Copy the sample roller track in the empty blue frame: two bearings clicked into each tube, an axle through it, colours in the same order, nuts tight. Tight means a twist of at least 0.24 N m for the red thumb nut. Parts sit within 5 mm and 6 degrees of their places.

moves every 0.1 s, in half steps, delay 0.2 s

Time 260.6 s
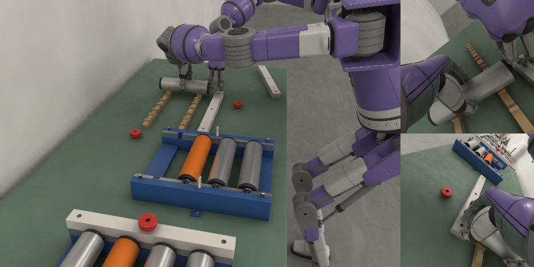C531 R521625548500600500484500401018t515531624i524563626m507564625r490540566e572547617 L488625551502600500476500403042t515482625i521426625m504425625r488426621e530568477

R535412490496510491500 L497448416500470500500e500466383
R527416497496512491500 L497478390500460500500e510478365
R501458517499506498500 L497492380501454497500e525482364
R474510537503498503500 L498494382501456497500e534482379
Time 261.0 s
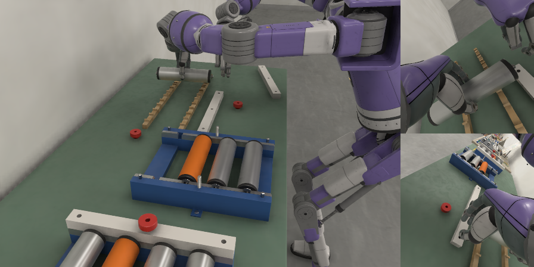C531 R528606546504600497478498402018t515531624i524563626m507564625r490540566e579535621 L488612537501600500493500400042t515482625i521426625m504425625r488426621e530560453

R467532540504496505500 L494494379500454500500e543484386
R475530528504496505500 L494492379500454500500e550486397
R488516512502496506500 L497490380499456498500e556486407
L498492377499456498500e558488417
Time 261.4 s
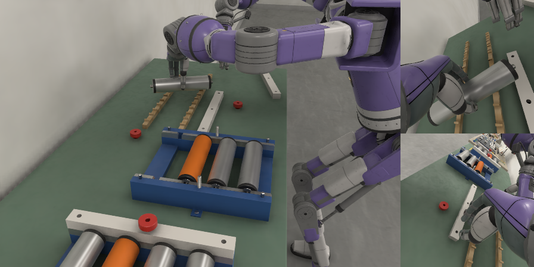C531 R525607552502600499478499402018t515531624i524563626m507564625r490540566e580538622 L487611514501600501524500403042t515482625i521426625m504425625r488426621e536558433

L496492382500456500500e563490423
L496494382500456500500e564494432
L496494382499456498500e564496440
R500500500 L497492380499456498500e564494447
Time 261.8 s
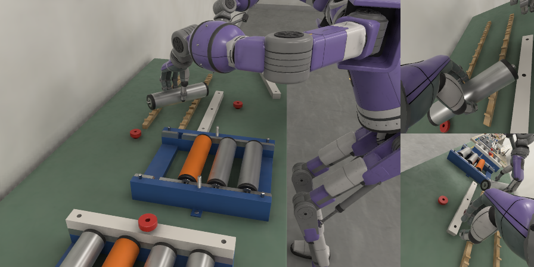C531 R523609553500600500480500402018t515531624i524563626m507564625r490540566e579539622 L486609484501600502559501419042t515482625i521426625m504425625r488426621e553555410

L497492380499456498500
L496490382498456501500
L496492378498456501500
L496496382500456500500
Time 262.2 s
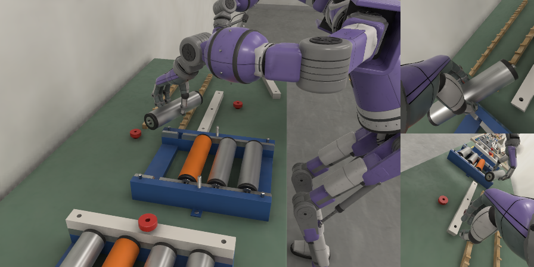C531 R523609553500600500480500402018t515531624i524563626m507564625r490540566e579539622 L485608458501600502582500443042t515482625i521426625m504425625r488426621e567555400

L496506398499462498500
L497516415497468499500
L500530448498480501500
L501538476500490500500
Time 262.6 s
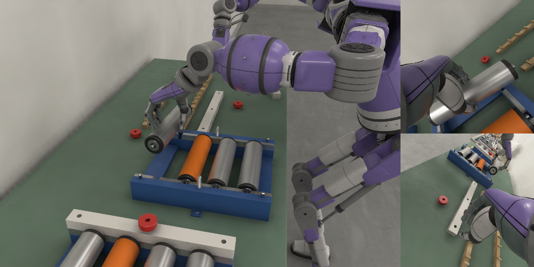C531 R523609553500600500480500402018t515531624i524563626m507564625r490540566e579539622 L484609434501600503596500471042t515482625i521426625m504425625r488426621e575556395

L500526494
hold
hold
hold
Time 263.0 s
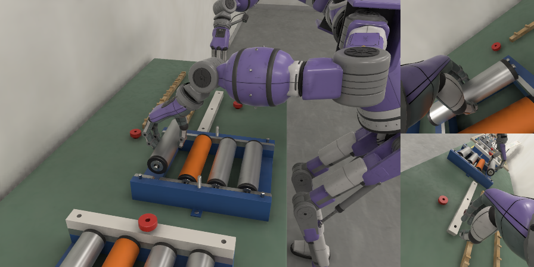C531 R523609553500600500480500402018t515531624i524563626m507564625r490540566e579539622 L484615429501600503598500478042t515482625i521426625m504425625r488426621e576557395

L500498500
hold
L500502500
L500504500
L500504500
L500504500
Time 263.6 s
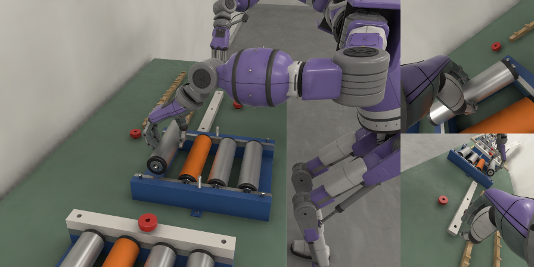C531 R523609553500600500480500402018t515531624i524563626m507564625r490540566e579539622 L484616429501600502597500478042t515482625i521426625m504425625r488426621e576557395

L500506500t502476494i499513497m501506499
L500510500
L500512500
L500514500
